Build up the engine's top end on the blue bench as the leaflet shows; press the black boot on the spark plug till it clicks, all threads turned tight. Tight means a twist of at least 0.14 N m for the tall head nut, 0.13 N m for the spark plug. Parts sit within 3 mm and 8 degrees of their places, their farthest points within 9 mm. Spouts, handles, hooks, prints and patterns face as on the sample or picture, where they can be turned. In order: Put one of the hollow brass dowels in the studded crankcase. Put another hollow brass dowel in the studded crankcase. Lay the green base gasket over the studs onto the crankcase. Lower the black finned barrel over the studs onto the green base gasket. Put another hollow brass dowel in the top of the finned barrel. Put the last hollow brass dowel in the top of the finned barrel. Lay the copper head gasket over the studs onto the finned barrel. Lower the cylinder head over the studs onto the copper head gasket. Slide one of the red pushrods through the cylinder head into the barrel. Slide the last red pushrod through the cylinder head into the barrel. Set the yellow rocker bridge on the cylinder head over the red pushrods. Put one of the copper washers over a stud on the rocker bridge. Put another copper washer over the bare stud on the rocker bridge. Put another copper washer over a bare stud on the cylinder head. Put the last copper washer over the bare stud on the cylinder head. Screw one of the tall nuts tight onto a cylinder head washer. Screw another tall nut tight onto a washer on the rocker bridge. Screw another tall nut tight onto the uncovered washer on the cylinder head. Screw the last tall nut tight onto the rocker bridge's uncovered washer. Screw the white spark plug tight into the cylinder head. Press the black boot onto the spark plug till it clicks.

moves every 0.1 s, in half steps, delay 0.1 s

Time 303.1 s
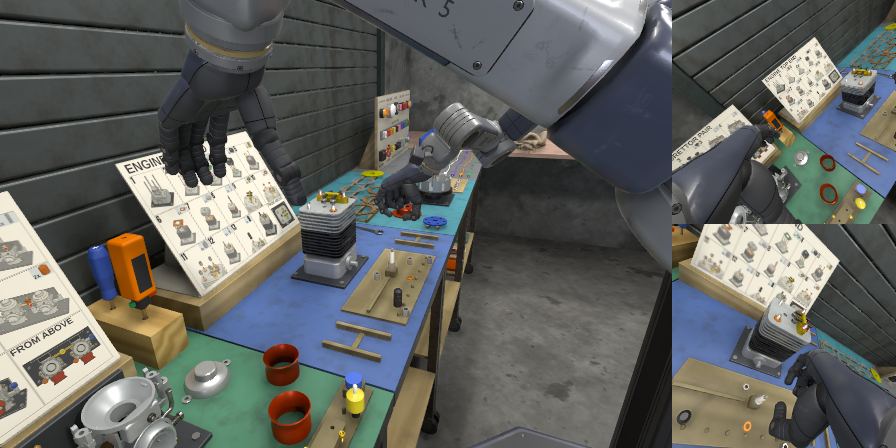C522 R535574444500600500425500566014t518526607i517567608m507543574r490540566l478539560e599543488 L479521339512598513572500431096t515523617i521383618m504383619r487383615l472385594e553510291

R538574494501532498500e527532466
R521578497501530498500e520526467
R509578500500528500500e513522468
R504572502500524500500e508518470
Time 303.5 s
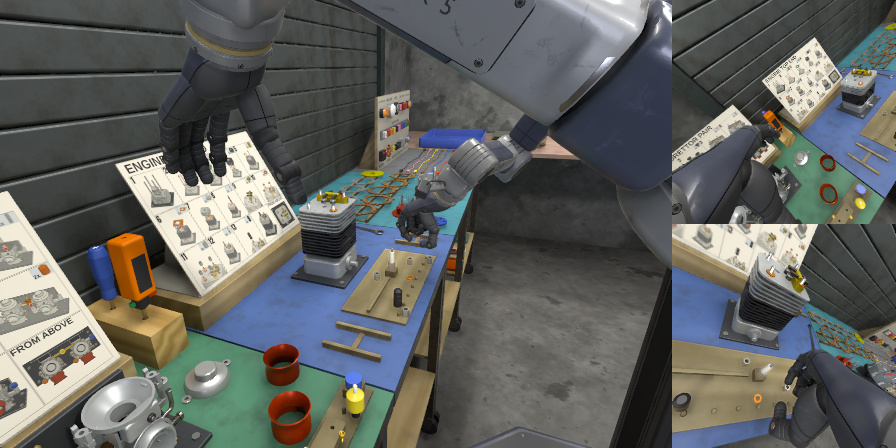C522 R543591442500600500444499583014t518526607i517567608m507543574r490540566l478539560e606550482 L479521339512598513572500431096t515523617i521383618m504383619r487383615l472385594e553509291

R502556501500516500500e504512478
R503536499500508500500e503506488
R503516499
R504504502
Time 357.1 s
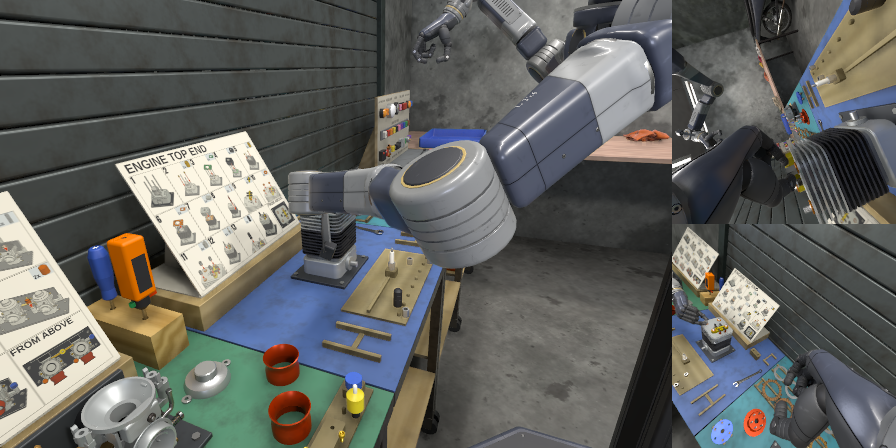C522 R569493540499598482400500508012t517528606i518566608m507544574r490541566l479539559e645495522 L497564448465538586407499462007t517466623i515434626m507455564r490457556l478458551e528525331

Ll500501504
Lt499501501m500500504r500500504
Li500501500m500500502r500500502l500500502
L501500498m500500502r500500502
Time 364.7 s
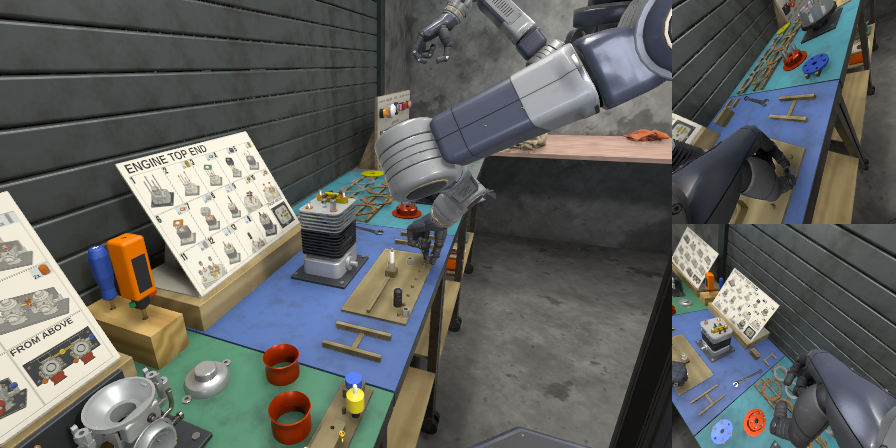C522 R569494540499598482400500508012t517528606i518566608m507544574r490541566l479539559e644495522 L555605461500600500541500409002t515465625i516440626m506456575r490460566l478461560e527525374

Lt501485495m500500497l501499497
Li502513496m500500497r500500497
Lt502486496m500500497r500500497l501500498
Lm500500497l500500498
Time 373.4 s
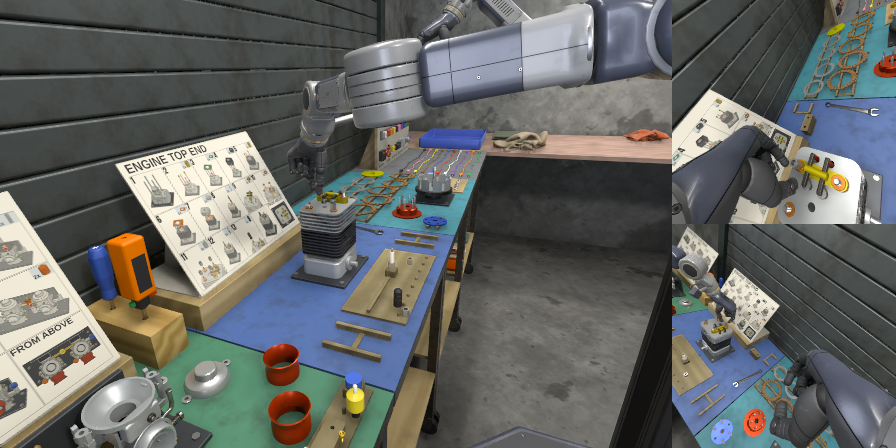C522 R568493540499598482400500507012t517528606i518566608m507544574r490541566l479539559e644495523 L486559466501600500542500409008t515470625i516437625m506457575r490460566l479461559e516500367

L539498539
L512498548498506499500t501500500i501507499
L466496515i500503500
L448500479500502500500i500501500
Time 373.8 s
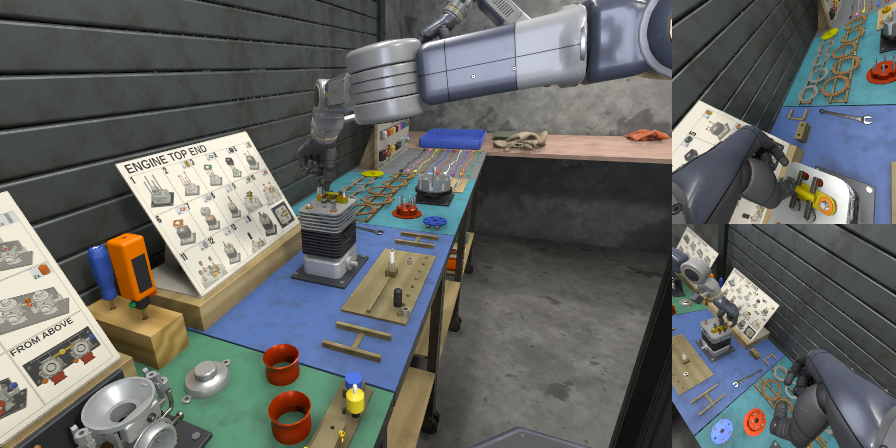C522 R569494541498598482400500508012t517528606i518566608m507544574r490541566l479539559e645495522 L491559474500600499540499408008t514469624i515437625m506457575r490460566l479461559e517499372

L462502453502502501500
L489502444501502503500e488500452
L528500474t493497499e491490472
L557498512500504500500t499499500
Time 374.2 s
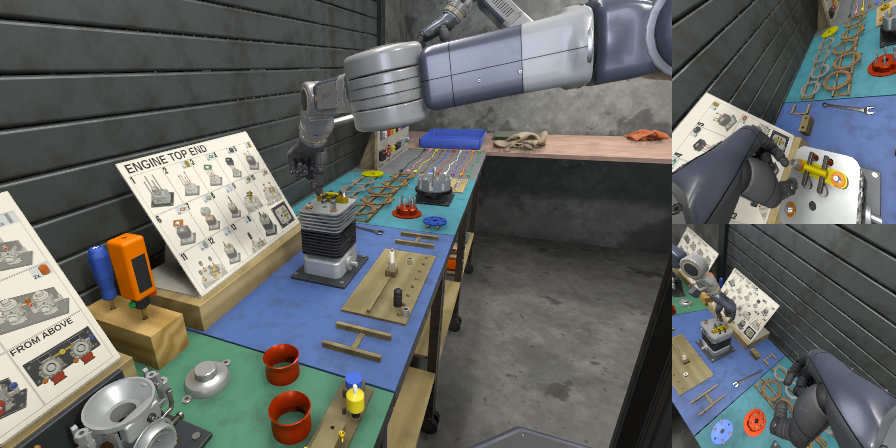C522 R568493540499598482400500507012t517528606i518566608m507544574r490541566l479539559e644495523 L486559465500600500539500408008t515470624i515437625m506457575r490460566l479461559e517501367

L541496540
L518498551501506498500i501506499
L467498518
L446500483500502500500
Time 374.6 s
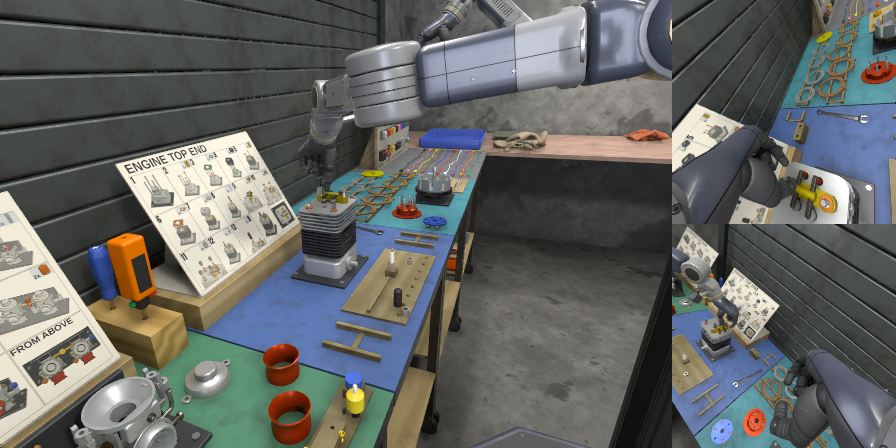C522 R569494541498598482400500508012t517528606i518566608m507544574r490541566l479539559e645495522 L491559474500600500536500407008t515469625i515437625m506457575r490460566l479461559e517500372

L460500454500502500500
L487502443499502502500e488496450
L529500472502504501500t492497499
L557498510t498499499
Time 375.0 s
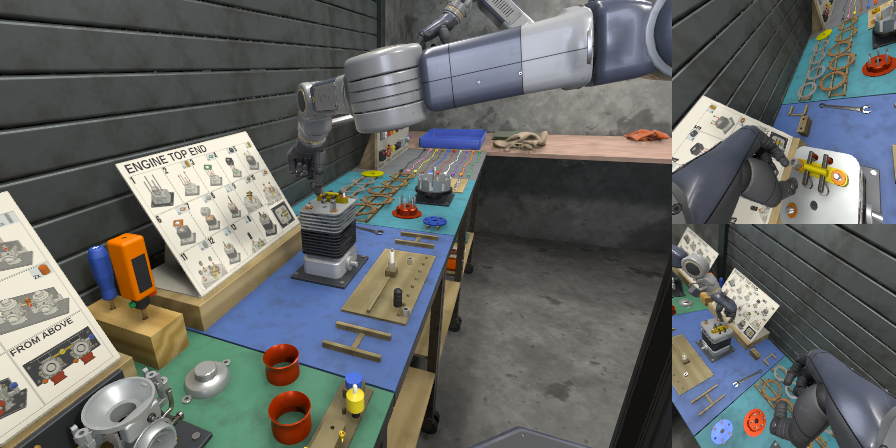C522 R568493540499598482400500507012t517528606i518566608m507544574r490541566l479539559e644495523 L486559466500600500534500406008t515470625i515437625m506457575r490460566l479461559e517501367

L542496538i500501500
L519498549499506497500t501501500i501507499
L469496518
L445500485500504500500i500501500
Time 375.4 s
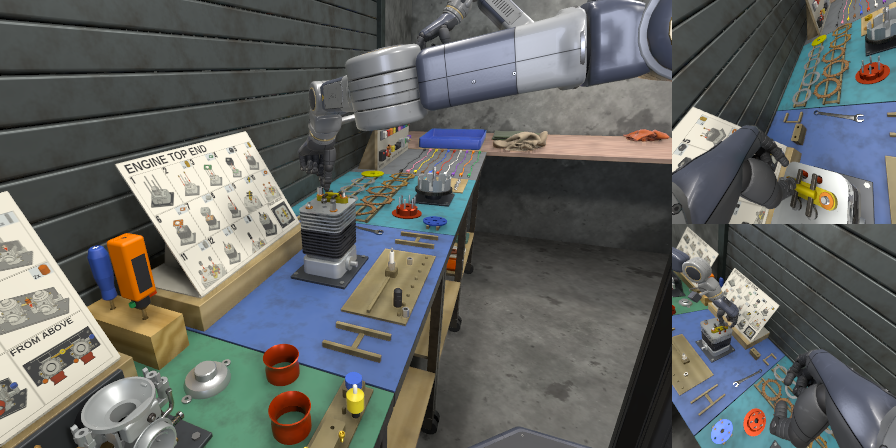C522 R569494541498598482400500508012t517528606i518566608m507544574r490541566l479539559e645495522 L491559473501600500532500405008t515470624i515437625m506457575r490460566l479461559e518501372

L458500458
L487502445501502503500t491497500i500499500e488498452
L529502472t493496499
L559498506500502500500t499499500
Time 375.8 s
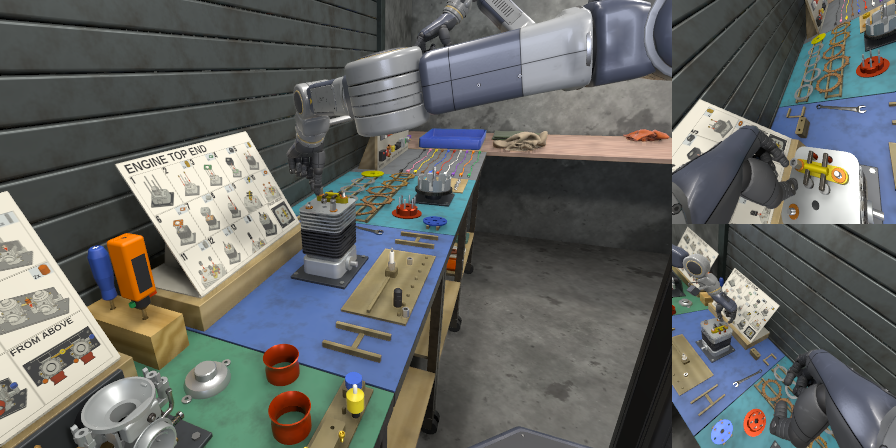C522 R568493540499598482400500507012t517528606i518566608m507544574r490541566l479539559e644495523 L486559466500600500530500405009t515470625i515437625m506457575r490460566l479461559e517502367

L545496535500504500500
L521498548i501507499
L468496520500504500500
L445500489
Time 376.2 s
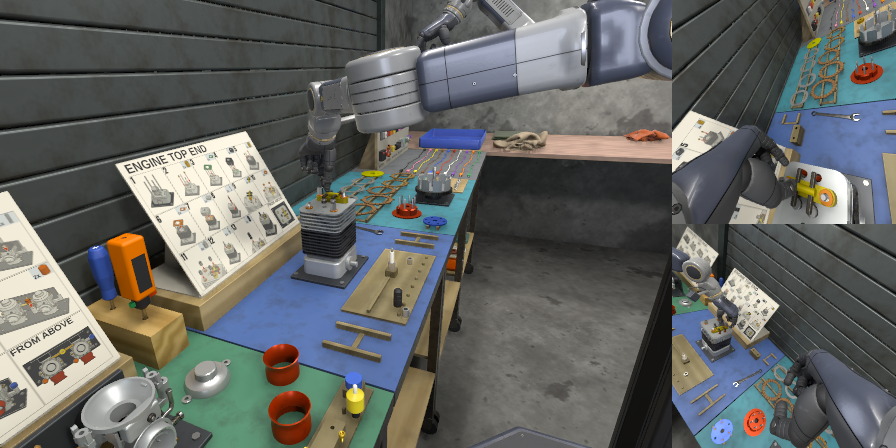C522 R569493540498598482400500508012t517528606i518566608m507544574r490541566l479539559e645495522 L491559473500600500528500404009t515471625i515436626m506457575r490460566l479461559e518501371

L457502460500502500500
L484502446t491496499e488498455
L530500470502502501500t493496499e489492464
L560498504502504501500t499499500
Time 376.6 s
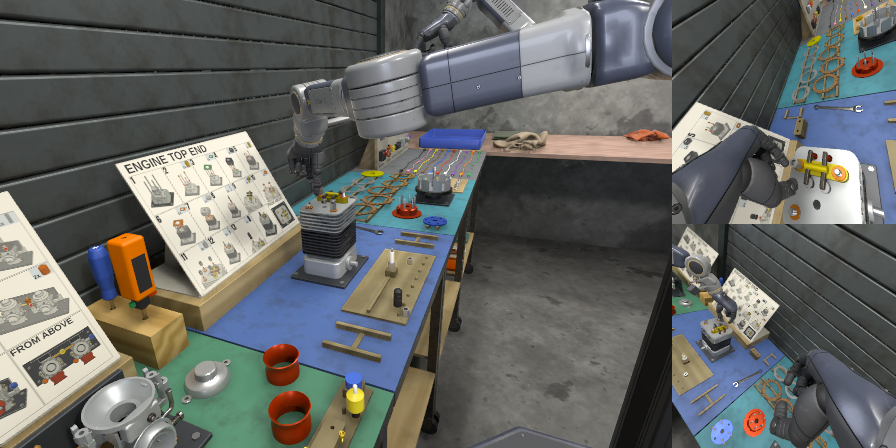C522 R568493540499598482400500507012t517528606i518566608m507544574r490541566l479539559e644495523 L486559466501600500526500404008t515470625i515437626m506457575r490460566l479461559e517502368

L546496533500504500500
L522498546498506499500
L470498521
L444500493500504500500
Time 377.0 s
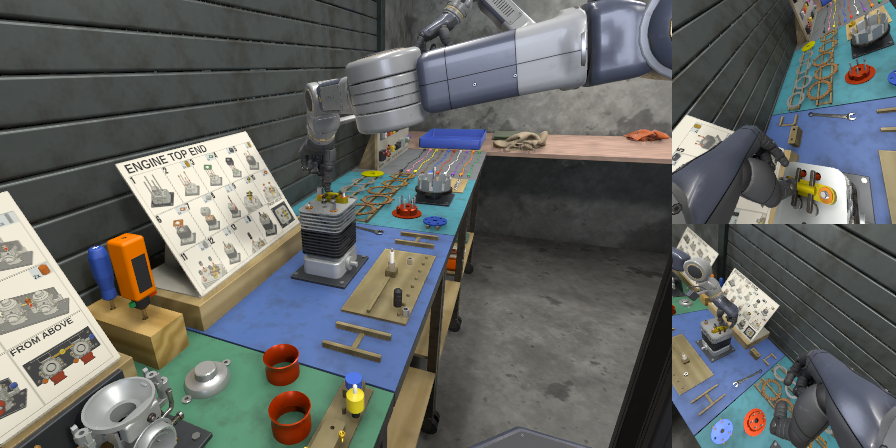C522 R569493540498598482400500508012t517528606i518566608m507544574r490541566l479539559e645495522 L491559473500600500523500403008t515470625i515437626m506457575r490460566l479461559e518502371

L453502473
L472502467t491497499
L488500479502500501500t489494498
Lt497498499
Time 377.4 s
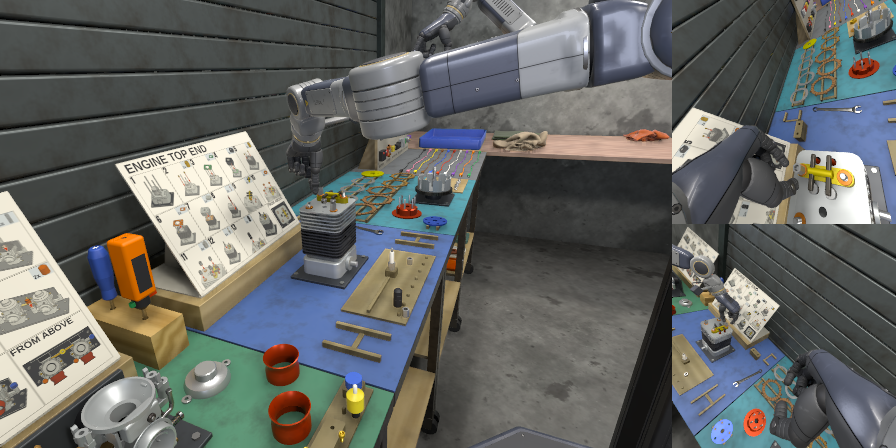C522 R568493540499598482400500507012t517528606i518566608m507544574r490541566l479539559e644495523 L484559469500600500522500402009t516470625i515437626m506457575r490460566l479461559e518503372

Lt499500500
Lt501501501
Lt501501500
Lt501500500
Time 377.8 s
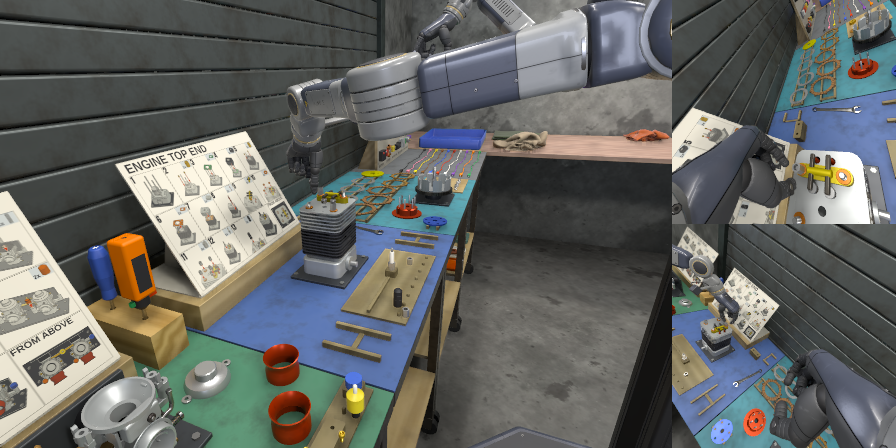C522 R569494540499598482400500508012t517528606i518566608m507544574r490541566l479539559e645495522 L485559469500600500522500402008t514470625i515437626m506457575r490460566l479461559e518503371

L499500493
L499500493
hold
hold
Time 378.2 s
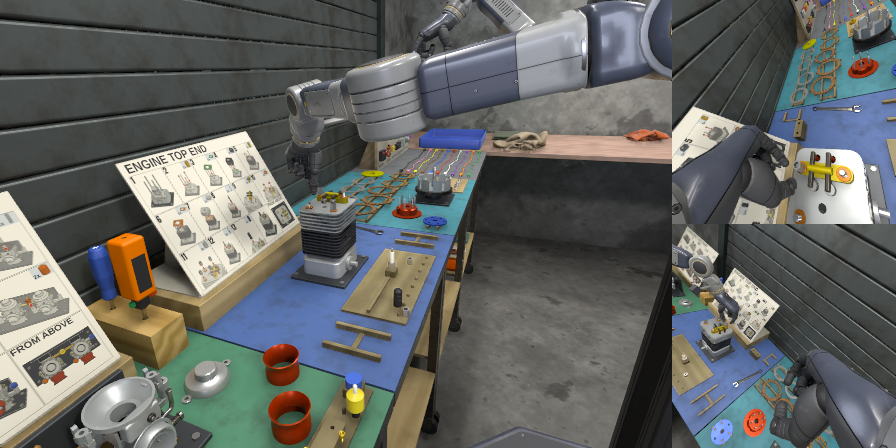C522 R568494540499598482400500508012t517528606i518566608m507544574r490541566l479539559e645495522 L484559468500600500522500402008t515470624i515437626m506457575r490460566l479461559e518503371

hold
L507498486497500512500
L516498476495500524500e489478468
L542498487495500529500
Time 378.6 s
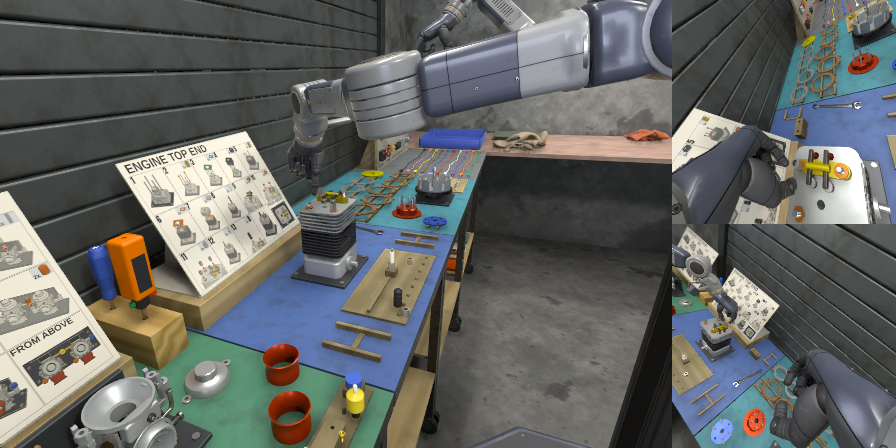C522 R569494540499598482400500508012t517528606i518566608m507544574r490541566l479539559e645495522 L485559467494600498522499402008t515470624i515437626m506457575r490460566l479461559e517503369

L565500509495500529500
L551500533493500528500
L528502549492502527500
L475498524493500528500
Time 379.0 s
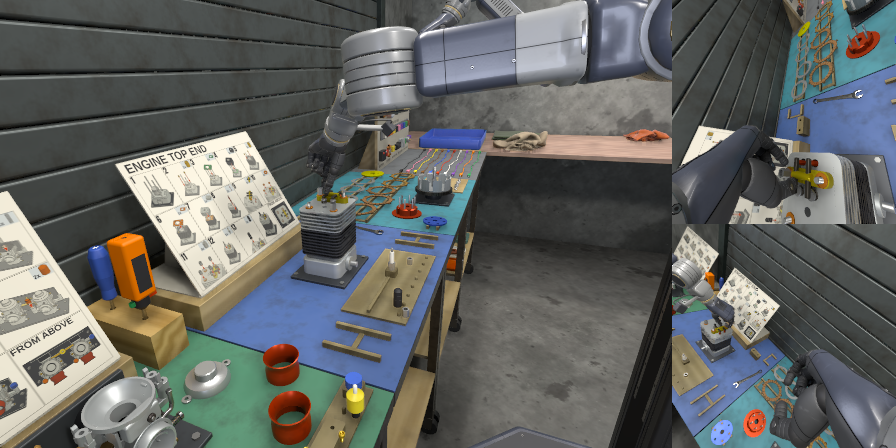C522 R568493540499598482400500507012t517528606i518566608m507544574r490541566l479539559e644495522 L492559470472596493522500403009t515470624i515436626m506457575r490460566l479461559e516496369

L450500494495498529500e504492515
L462502464495498529500e495486487
L487506449494498531500t492496499
L533508472493500528500
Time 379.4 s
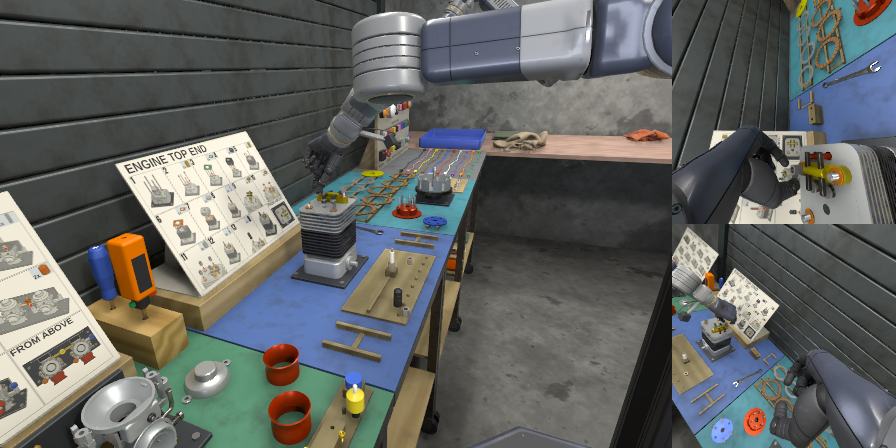C522 R569494540498598482400500508012t517528606i518566608m507544574r490541566l479539559e645495522 L486559468452587488524500403009t516471625i515437626m506457575r490460566l479461559e517494373

L563502503492500530500t499499500
L554502535493500528500
L533504551494502526500
L476500522492500530500t501500500e520504547
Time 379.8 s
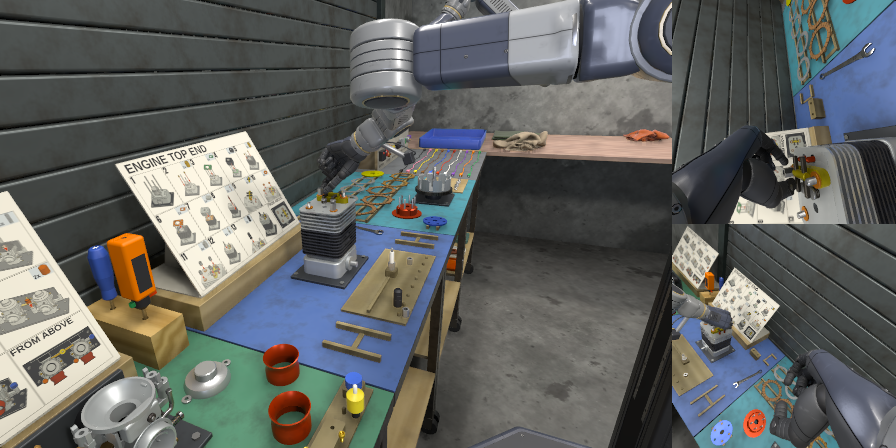C522 R568494540499598482400500507012t517528606i518566608m507544574r490541566l479539559e644495522 L493560471434574484524500403009t514470624i515436626m506457575r490460566l479461559e519494378

L448504493492500530500
L462504473493498528500
L479510465492496530500
L494512480494498531500t492500500
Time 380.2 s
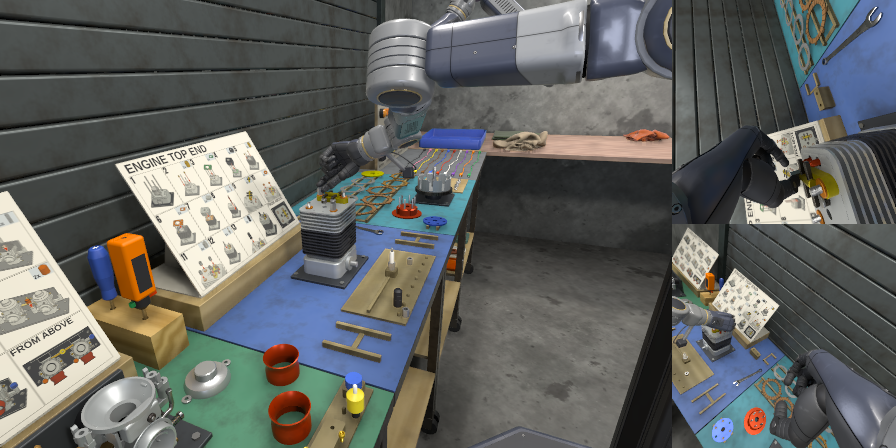C522 R570493540498598482400500508012t517528606i518566608m507544574r490541566l479539559e645495523 L490559471420557480524500403008t520470624i515437626m506457575r490460566l479461559e522495385

L514510498494500526500t496500500
L517500501496500518500t499500500
L512498497t501500500
hold
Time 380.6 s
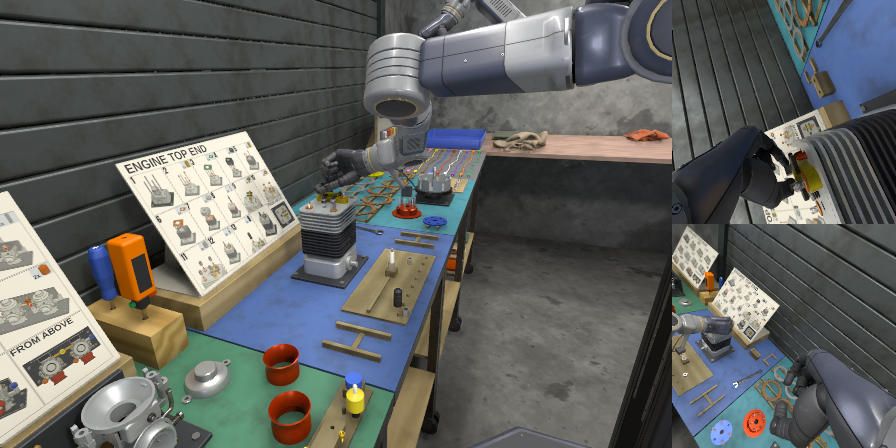C522 R568494540499598482400500507012t517528606i518566608m507544574r490541566l479539559e644495523 L489560470412542477525500403008t514470624i515437626m506457575r490460566l479461559e524498389

hold
hold
hold
hold
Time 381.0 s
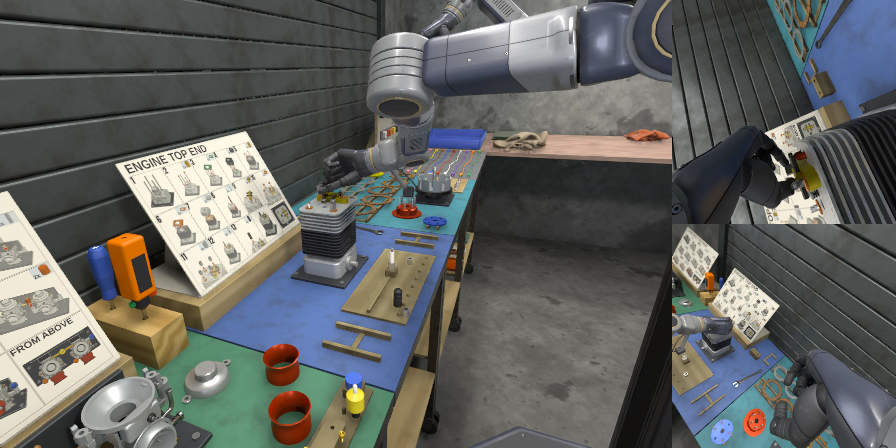C522 R568494540499598482400500508012t517528606i518566608m507544574r490541566l479539559e644495523 L490561469412542478525500403008t515469624i515437626m506457575r490460566l479461559e524498389

hold
L504496500
L504496500
hold
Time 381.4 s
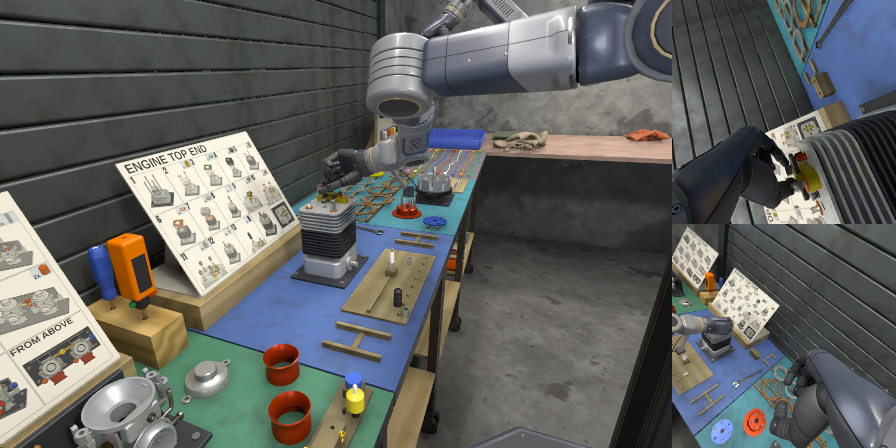C522 R569493540499598482400500508012t517528606i518566608m507544574r490541566l479539559e644495523 L490560470412542478525500403008t515469624i515437626m506457575r490460566l479461559e524498389

hold
Lt500497500i500504500
Lt500496500i500506500
L502500496t500496500i501506500
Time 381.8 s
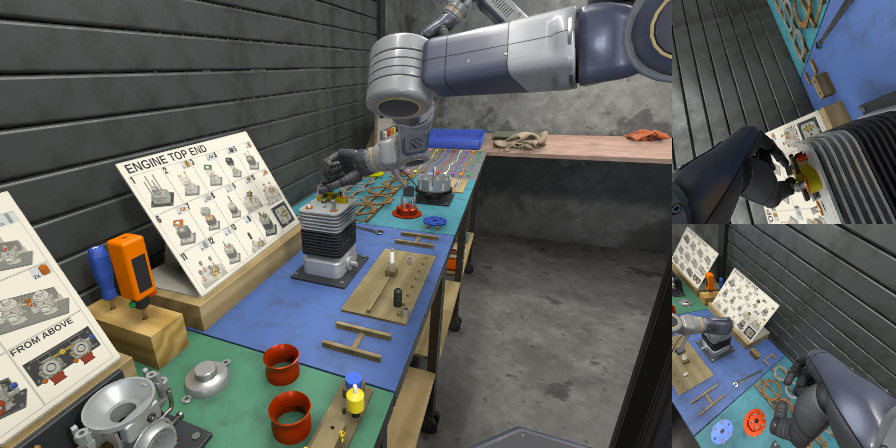C522 R568494540499598482400500508012t517528606i518566608m507544574r490541566l479539559e644495523 L490560470412542477525500403006t515468624i515439626m506457575r490460566l479461559e524498389

Lt500496500i500502500
Lt501500500i500503499
Lt502486495i503517493m500500498r500500499l500500499
Lt504471487i507532484m500500497r500500497l500500497
Lt506460477i510542473
Li509540474m500500497r500500497
